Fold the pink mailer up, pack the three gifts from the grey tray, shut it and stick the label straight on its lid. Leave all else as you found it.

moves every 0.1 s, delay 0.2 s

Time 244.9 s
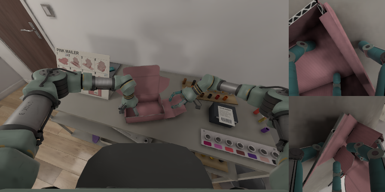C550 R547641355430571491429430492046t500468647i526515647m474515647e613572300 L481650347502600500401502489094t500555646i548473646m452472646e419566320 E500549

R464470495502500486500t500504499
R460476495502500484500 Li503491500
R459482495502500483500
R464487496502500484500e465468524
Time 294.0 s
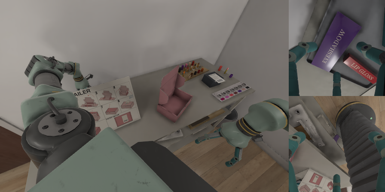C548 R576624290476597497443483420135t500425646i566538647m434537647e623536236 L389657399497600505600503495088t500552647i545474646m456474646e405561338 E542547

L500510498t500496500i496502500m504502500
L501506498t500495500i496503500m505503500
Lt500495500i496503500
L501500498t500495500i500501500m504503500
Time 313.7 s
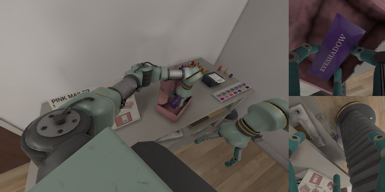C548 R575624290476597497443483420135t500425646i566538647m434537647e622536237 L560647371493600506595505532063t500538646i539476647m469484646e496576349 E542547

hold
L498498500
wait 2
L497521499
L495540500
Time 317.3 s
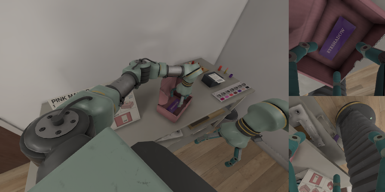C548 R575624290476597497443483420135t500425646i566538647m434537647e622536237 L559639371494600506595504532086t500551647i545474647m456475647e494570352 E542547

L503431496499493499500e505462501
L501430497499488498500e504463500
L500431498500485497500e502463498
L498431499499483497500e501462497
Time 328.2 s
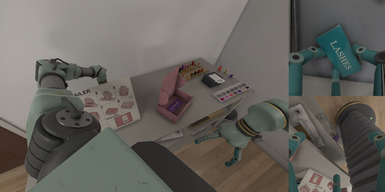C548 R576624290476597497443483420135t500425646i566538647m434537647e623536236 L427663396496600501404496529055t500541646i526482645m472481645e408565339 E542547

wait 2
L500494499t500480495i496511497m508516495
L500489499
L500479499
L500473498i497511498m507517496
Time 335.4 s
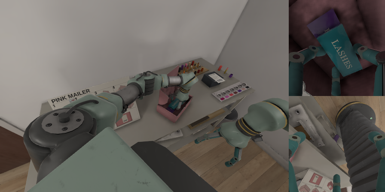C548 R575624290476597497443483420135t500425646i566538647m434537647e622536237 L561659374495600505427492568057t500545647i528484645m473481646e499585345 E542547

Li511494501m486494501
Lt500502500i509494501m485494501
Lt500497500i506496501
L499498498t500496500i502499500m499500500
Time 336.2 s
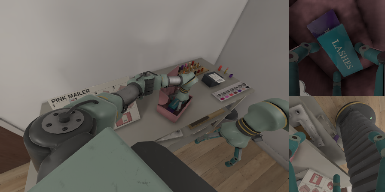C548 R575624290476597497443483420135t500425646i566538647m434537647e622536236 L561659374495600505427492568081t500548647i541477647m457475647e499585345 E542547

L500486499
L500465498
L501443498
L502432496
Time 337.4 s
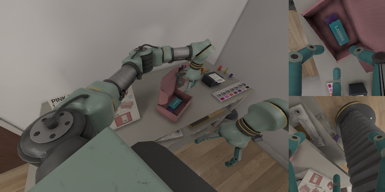C548 R575624290476597497443483420135t500425646i566538647m434537647e622536236 L563612371495600505426493567057t500536647i532482647m468481647e497559352 E542547

L490435502499492497500t500486496i484509494m516509494
L476444508500490497500t500504503i505497503m495497503
L460460515500489498500t500504502
L447478520500489499500
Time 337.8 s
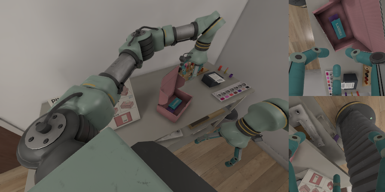C548 R575624290476597497443483420135t500425646i566538647m434537647e622536237 L562589372498600504420496560032t500525644i520488643m480488643e496544352 E542547

L439492523500490500500
L436499524500490500500
L436501524500490500500t500501500
L437502524500490500500
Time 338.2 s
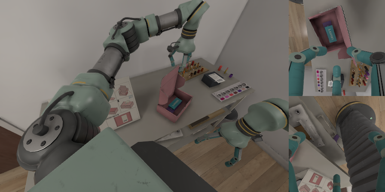C548 R575624290476597497443483420135t500425646i566538647m434537647e622536236 L545582379499600504413497549047t500532646i527484647m473484647e482539356 E542547

L437502523500490500500
L437503523500489500500
L436504522500489500500e454511498
L436505521500489500500e456511496
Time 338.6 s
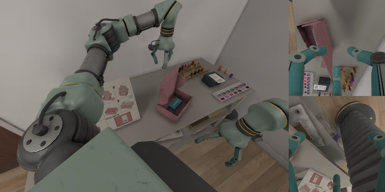C548 R575624290476597497443483420135t500425646i566538647m434537647e622536236 L523583388499600504408498539048t500532646i527484647m473484647e463540358 E542547

L436506520500489500500
L437507519500489500500
L437508519500489500500
L437509518501489500500
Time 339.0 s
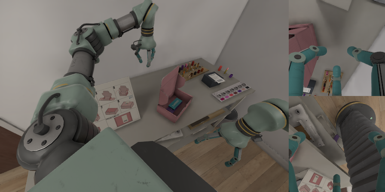C548 R575624290476597497443483420135t500425646i566538647m434537647e622536236 L501585396499600503403498526048t500532646i527484647m473484647e446544357 E542547

L437512517501489500500
L437517514501489500500
L439523510500489500500
L441529506500488500500
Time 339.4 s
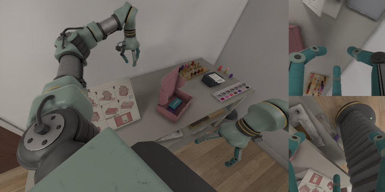C548 R576624290476597497443483420135t500425646i566538647m434537647e622536236 L480589403499600504401499513048t500532646i527484647m473484647e432546353 E542547

L445535501500488500500
L448540498500489500500
L451544494501489500500
L453546492501490500500
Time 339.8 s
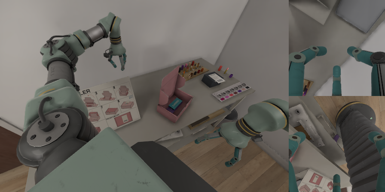C548 R576624290476597497443483420135t500425646i566538647m434537647e623536236 L460600405499600503400499499048t500532646i527484647m473484647e420551348 E542547

L454547491501489500500
L454547491500490499500
L453546489500489499500
L452544485500490499500
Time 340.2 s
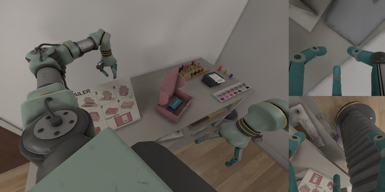C548 R576624290476597497443483420135t500425646i566538647m434537647e623536236 L444617404498600503401499487048t500532646i527484647m473484647e409555341 E542547

L452541479500490500500
L452536474500492500500
L451532468499494500500
L451529464499495499500
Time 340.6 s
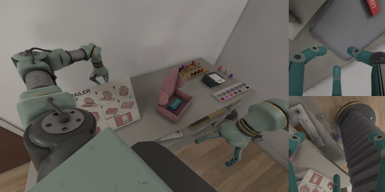C548 R576624290476597497443483420135t500425646i566538647m434537647e623536236 L427632399499600503403500475048t500532646i527484647m473484647e402555335 E542547

Re499500502 L451527461499495499500e480491477
L452526460499495499500e481493478
L457523463499495499500
L464518469499496500500
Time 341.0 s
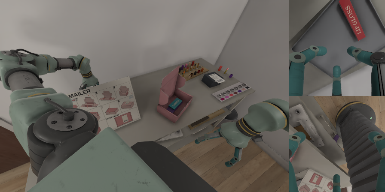C548 R576624290476597497443483420135t500425646i566538647m434537647e623536236 L410643387499600502405500468048t500532646i527484647m473484647e394551327 E542547

L476512479499497500500
L487505488
hold
hold
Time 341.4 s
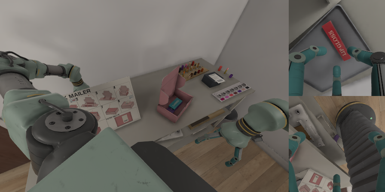C548 R576624290476597497443483420135t500425646i566538647m434537647e623536237 L399650378500600500407500464048t500532646i527484647m473484647e389549321 E542547

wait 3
L501498499
hold
hold
L504511498499501503500t500498500i497502499m504502499
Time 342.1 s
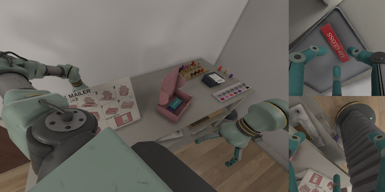C548 R576624290476597497443483420135t500425646i566538647m434537647e623536237 L398650377500600500407500464048t500532646i527484647m473484647e389549321 E542547

L506522496498502507500t500494499i492504498m508505498
L506531496t500498499i497502499m503502499
L503529497498501504500t500497500i498501500m502501500
L500521499t500491501i494504501m502501501
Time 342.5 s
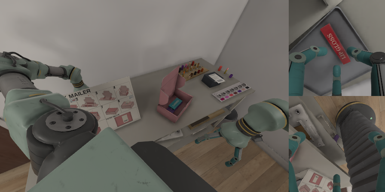C548 R576624290476597497443483420135t500425646i566538647m434537647e623536237 L399653377497600499407497465042t500530646i525486646m476486646e391550323 E542547

L500512499t500490501
Lt500496500i497502500m503502500
Lt500502499i502499500m504503500
Lm504503500
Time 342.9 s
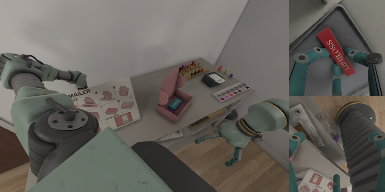C548 R576624290476597497443483420135t500425646i566538647m434537647e623536236 L400662377493600497406493465032t500524647i520488647m479487647e394554327 E542547

Lm504503500
Lt500493498i493505497m505504497
Lt500487495i485509493m512507493
Lt500482493i480512490m517511490
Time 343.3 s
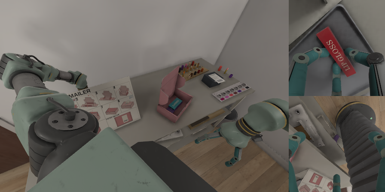C548 R576624290476597497443483420135t500425646i566538647m434537647e623536237 L400662377493600497406493466033t500526646i522487647m481489647e395554328 E542547

hold
Li489510494m513511492
Li492509495m508509494
hold
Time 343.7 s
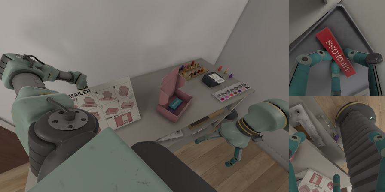C548 R576624290476597497443483420135t500425646i566538647m434537647e623536237 L400662377493600497406493466019t500523646i510490643m490490643e395554328 E542547

hold
L500494499
L500489498
L500479498
L500473498
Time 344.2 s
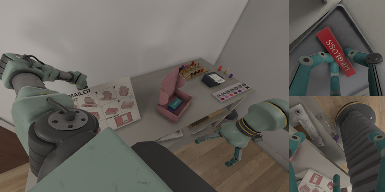C548 R576624290476597497443483420135t500425646i566538647m434537647e623536237 L400662377494600497406493466017t500523646i508490642m492490642e395554328 E542547

L500477499
hold
hold
hold
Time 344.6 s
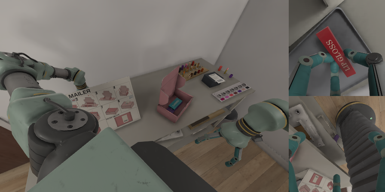C548 R576624290476597497443483420135t500425646i566538647m434537647e623536237 L400655377494600498406493466017t500523646i508490642m492490642e392551325 E542547

hold
L500498498
L508493505501501500500
L523484518502502499500
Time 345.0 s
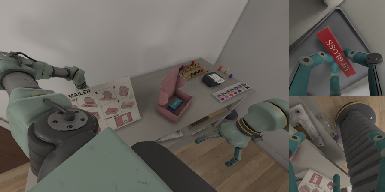C548 R576624290476597497443483420135t500425646i566538647m434537647e623536237 L400654377494600497406493466017t500523646i508490642m492490642e392551324 E542547

L538476531503504498500
L545471538503505497500
L546469539502506497500
L546468538502506497500
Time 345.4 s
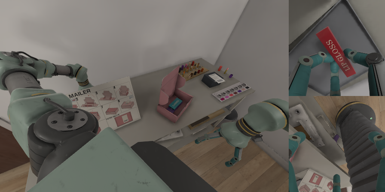C548 R576624290476597497443483420135t500425646i566538647m434537647e623536237 L406651382495600499406495467017t500523646i508490642m492490642e393551326 E542547

L547465534502506498500
L547461528502508499500
L547456521502509499500
L546452515501511500500
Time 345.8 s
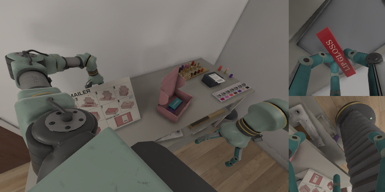C548 R576624290476597497443483420135t500425646i566538647m434537647e623536236 L422640395498600502403498474017t500523646i508490642m492490642e399555333 E542547

L545450511501512500500
L545449508500512500500
L545448507500512500500
Re499501502 L545448506500512500500e529492521
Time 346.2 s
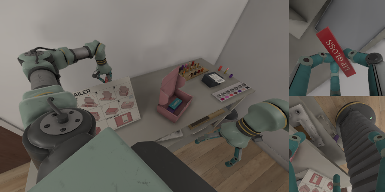C548 R576624290476597497443483420135t500425646i566538647m434537647e623536236 L438625402499600503401499486017t500523646i508490642m492490642e405556338 E542547

L546448505500512501500
L546449504500512501500
L549452501500512501500
L552457497500513500500
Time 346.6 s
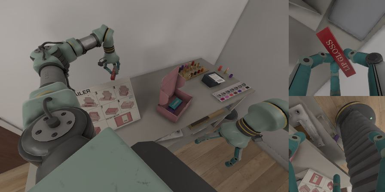C548 R576624290476597497443483420135t500425646i566538647m434537647e623536236 L453608405499600503400499500017t500523646i508490642m492490642e413553344 E542547

L556463493500514500500
L559469489500515500500
L562476485500515501500
L563481481500515501500
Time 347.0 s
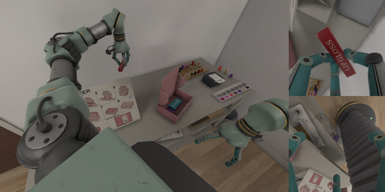C548 R576624290476597497443483420135t500425646i566538647m434537647e623535236 L470593405499600504401498516017t500523646i508490642m492490642e425548350 E542547

L563485478500515501500
L563486477500515500500
L563488477499514500500
L564489476499514500500
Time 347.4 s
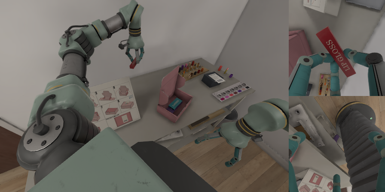C548 R576624290476597497443483420135t500425646i566538647m434537647e622535236 L491586400498600504406497533017t500523646i508490642m492490642e438544355 E542547

L564491476500514500500
L563492475500512501500
L563494475501510501500
L563495474500509501500
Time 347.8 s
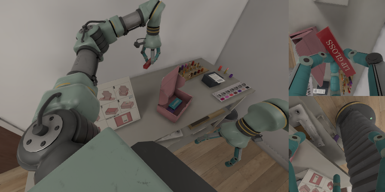C548 R575624290476597497443483420135t500425646i566538647m434537647e622535236 L513583392499600503413497549017t500523646i508490642m492490642e453541358 E542547

L563497473501509501500
L563498473500509501500
L562500473501509502500
L562502473501509502500
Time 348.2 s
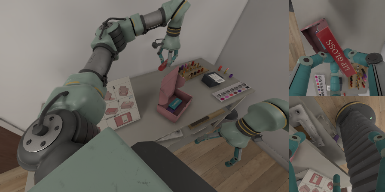C548 R575624290476597497443483420135t500425646i566538647m434537647e622535237 L535581384497600504419496559017t500523646i508490642m492490642e472539357 E542547

L555514476501508502500
L542531481500506501500
L526549488
L511560494
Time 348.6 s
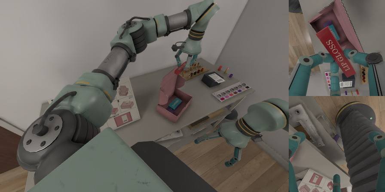C548 R575624290476597497443483420135t500425646i566538647m434537647e622535237 L556583375495600505426493567017t500523646i508490642m492490642e492538353 E542547

L502565498
L497567500
L496566500
L496566501
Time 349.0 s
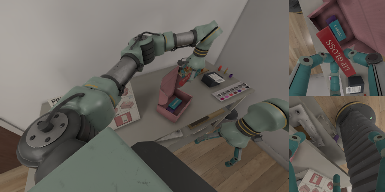C548 R575624290476597497443483420135t500425646i566538647m434537647e622535237 L563602372495600504428493569017t500523646i508490642m492490642e497550352 E542547

L496565501
L495566503
L495566503
L493566504
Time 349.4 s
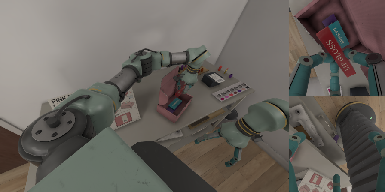C548 R575624290476597497443483420135t500425646i566538647m434537647e622535237 L562625373495600504428493569017t500523646i508490642m492490642e496565352 E542547

L494556502
L496540501
L498522499
L499510499
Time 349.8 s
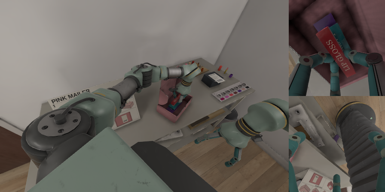C548 R575624290476597497443483420135t500425646i566538647m434537647e622535237 L560648375495600504428493569017t500523646i508490642m492490642e497578348 E542547

L499504499
hold
L499499499
hold
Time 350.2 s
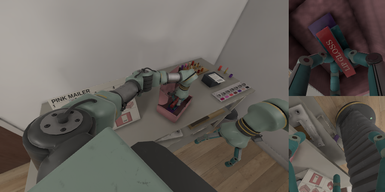C548 R575624290476597497443483420135t500425646i566538647m434537647e622535237 L560655375495600504428493569017t500523646i508490642m492490642e497582347 E542547

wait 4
L498498499
hold
hold
hold
R508483499506508508500t500505500i497498500m504498500 Lt500488495i495506496m505506496
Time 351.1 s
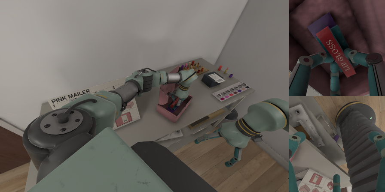C548 R575624290476597497443483420135t500425646i566538647m434537647e622535237 L560655375495600504428493569017t500523646i508490642m492490642e497582347 E542547

R517467500512516516500t500513500i490494500m511494500 Lt500496499i498502499m501502499
R526454500517523522500i490494500 Lt500501500i501500500m499500500
R528452498519524524500t500508500i490495500m510495500 Lt500502500i502499500m498499500
R527452499519524524500t500504500i490495500m510494500 Lt500503499i503499500m497499500
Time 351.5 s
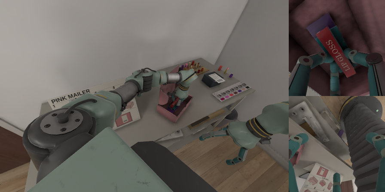C548 R578617290466594508436483425119t500433647i560534647m441534647e626536229 L560655375495600504428494569018t500524647i508489642m492489642e498582346 E542547

R526452500519524524500t500503500i490494500m510494500 L499497498t500503499i504498500m496498500
R524452501518524524500t500505500i490494500m510494500 L498492499t500510500i515494503m485494503
R524453501518524524500t500507500i490494500m510494500 L498484499t500508501i516495504m484495504
R523453501519524524500t500508500i490494500m510494500 L499473499t500504500i514496503m486496503
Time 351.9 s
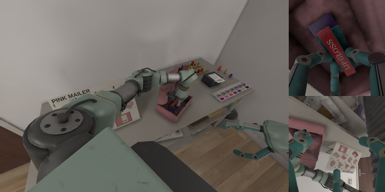C548 R587601292449576540422478441097t500440647i548528647m453527647e633542203 L559654375495600505428493569025t500528646i511487642m488488642e497582347 E542547

R523453501519524524500t500509500i490494500m510494500 L500462498i509499502m492498502e501482506
R523453501519524524500t500508500i490494500m511494500 L502451497t500499500m495499501e501478506
R522455502518523524500t500510500i489494500m511494500 L503442496e502471507
R519461502516520521500t500512500i489494500m511494500 L503438495
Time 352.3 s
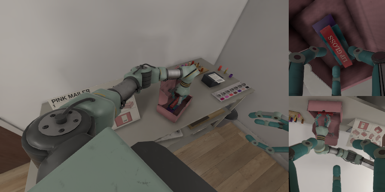C548 R595584293447549569416466459073t500450647i536521647m464520647e633550184 L560645375495600505428493569049t500534646i527483646m473483646e496578349 E542547

R514470501512515516500t500512500i489494500m511494500 L503437493500501500500t500504500i505497500m496498500
R507481501507509509500t500512500i495497500m505497500 L500441485498504499500t500513500i512493500m489494500
R502491500t500512500i495497500m505497500 L496446474497508497500t500520500i518489500m482490500
Rt500512500i497498500 L489459461494514494500t500522500i520489500m480489500
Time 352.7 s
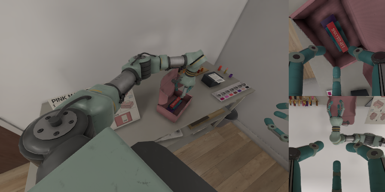C548 R603571294456523587417452471045t500463647i524514647m477513647e631556173 L561625373495600505428493569055t500536646i531482647m469482647e495567352 E542547

Rt500507497i487493495m512493495 L485470451492519491500i514492500
Rt500502500i498499500m501500500 L482479445490523490500
Rt500507498i491495496m508495496 L482482444490523490500
Rt500515494i484491491m515491491 L484486451491520491500
